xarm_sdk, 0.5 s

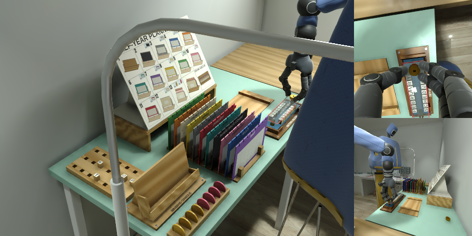R 610 -395 75, 0 1 -100, -99 -16 0, 22, tips 0 -23 176, 15 21 177, -15 22 178. Base. Camera -278 716 856, 71 -44 -56, -53 -85 0
arm.set_servo_cartesian([610.1, -395.2, 75.5, 179.9, 0.7, -80.8])
arm.set_gripper_position(122)
arm.move_thumb(0.0, -22.6, 176.0)
arm.move_index(15.2, 21.4, 177.3)
arm.move_middle(-15.2, 22.1, 178.1)
base.move(0.0, 0.0, 0.0)

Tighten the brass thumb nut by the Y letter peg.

arm.set_servo_cartesian([608.8, -392.9, 76.4, 180.4, 0.2, -32.2])
arm.set_gripper_position(146)
arm.move_thumb(0.0, -25.3, 177.0)
arm.move_index(15.2, 23.7, 178.3)
arm.move_middle(-15.2, 23.9, 178.0)
